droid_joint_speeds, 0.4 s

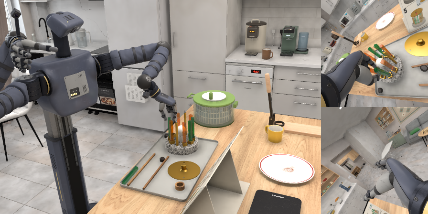R joints 86 64 -28 119 39 -95 124, 517 -381 647, 95 29 -13, 30 -95 5, 96, tips 15 -12 123, 21 106 124, 4 106 125, -13 107 122, -28 104 102. L joints 103 54 -115 128 50 -89 111, 480 256 165, 1 6 -100, -84 -54 -4, 12, tips 15 -28 124, 15 -66 126, 7 -44 69, -10 -41 62, -22 -40 56. Torso joints 791. Camera 1409 -892 866, -60 70 -40, 77 63 -6

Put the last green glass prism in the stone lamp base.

[0.00, 0.00, 0.00, -0.02, 0.00, 0.01, -0.01, 0.00, 0.000, 0.000, 0.000, 0.000, 0.000, 0.000, 0.000, 0.000, 0.000, 0.000, 0.000, 0.000, 0.000, 0.000, 0.000, 0.16, -0.16, 0.09, 0.01, 0.25, -0.11, 0.02, 0.88, 0.000, 0.000, 0.000, 0.000, 0.000, 0.000, -0.002, 0.000, 0.006, 0.000, 0.000, 0.006, 0.000, 0.001, 0.008, -0.004]
